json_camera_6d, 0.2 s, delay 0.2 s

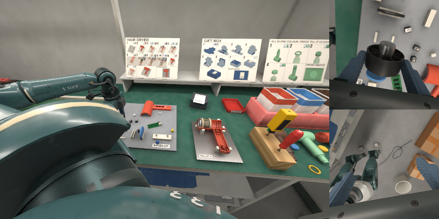R 394 200 -16, 0 78 63, 68 46 -57, 110. L -222 42 545, 0 78 63, 9 -63 77, 64. Base. Head 47 39. Camera 520, 0 -78 -63
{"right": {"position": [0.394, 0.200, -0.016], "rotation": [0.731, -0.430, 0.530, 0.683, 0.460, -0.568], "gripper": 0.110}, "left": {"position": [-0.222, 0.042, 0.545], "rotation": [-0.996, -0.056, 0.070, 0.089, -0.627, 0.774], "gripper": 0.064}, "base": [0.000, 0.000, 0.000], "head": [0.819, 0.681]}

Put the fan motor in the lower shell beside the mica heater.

{"right": {"position": [0.394, 0.201, -0.015], "rotation": [0.731, -0.430, 0.530, 0.682, 0.460, -0.568], "gripper": 0.110}, "left": {"position": [-0.154, 0.015, 0.531], "rotation": [-0.996, -0.057, 0.070, 0.090, -0.625, 0.776], "gripper": 0.054}, "base": [0.000, 0.000, 0.000], "head": [0.818, 0.681]}
